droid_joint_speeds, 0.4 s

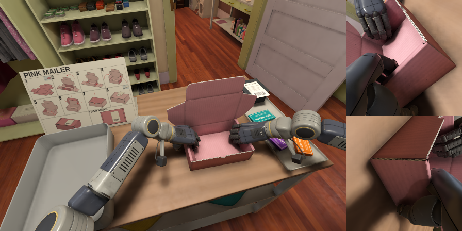R joints 62 69 -99 108 67 -43 -57, 495 -137 22, 61 -8 -79, -1 99 -11, 5, tips 16 49 123, 20 70 124, 4 69 124, -13 68 121, -28 69 109. L joints 49 64 -83 90 93 -64 -62, 488 99 23, 19 -8 -98, 3 100 -8, 42, tips 15 -19 124, 21 -77 126, 4 -76 126, -13 -75 122, -28 -77 109. Torso joints 509. Base. Camera 154 184 584, 68 -8 -73, -18 -98 -5

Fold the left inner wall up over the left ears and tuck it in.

[0.00, 0.00, 0.00, 0.00, 0.00, 0.00, 0.00, 1.00, 0.000, 0.000, 0.000, 0.000, 0.000, 0.000, 0.000, 0.000, 0.000, 0.000, 0.000, 0.000, 0.000, 0.000, 0.000, 0.00, -0.01, 0.00, 0.00, -0.02, 0.01, -0.03, 0.63, 0.000, -0.012, 0.000, 0.001, -0.003, -0.001, 0.000, -0.001, -0.004, 0.000, 0.013, 0.000, 0.000, 0.008, 0.000, 0.000, 0.000, 0.000, 0.000]
